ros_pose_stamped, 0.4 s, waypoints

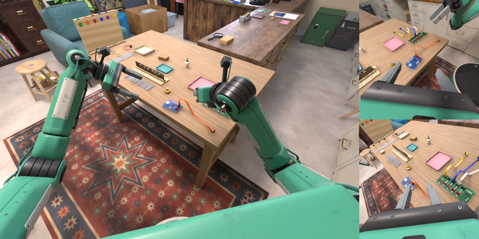R 563 -188 175, 80 12 -58, 8 -99 -9, 41. L 666 55 166, -7 -84 -54, -94 23 -24, 89. Camera 132 -15 541, 65 -13 -75, -19 -98 0
right_pose: {position: {x: 0.5634, y: -0.1879, z: 0.1753}, orientation: {x: -0.889, y: -0.015, z: -0.454, w: 0.058}}
right_gripper: {position: 0.0405}
left_pose: {position: {x: 0.6664, y: 0.0555, z: 0.1659}, orientation: {x: 0.496, y: -0.723, z: 0.373, w: 0.303}}
left_gripper: {position: 0.0890}

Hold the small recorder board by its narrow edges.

right_pose: {position: {x: 0.6174, y: -0.1078, z: 0.1018}, orientation: {x: -0.897, y: 0.182, z: -0.398, w: -0.064}}
left_pose: {position: {x: 0.7132, y: -0.0388, z: 0.0776}, orientation: {x: 0.465, y: -0.784, z: 0.241, w: 0.332}}
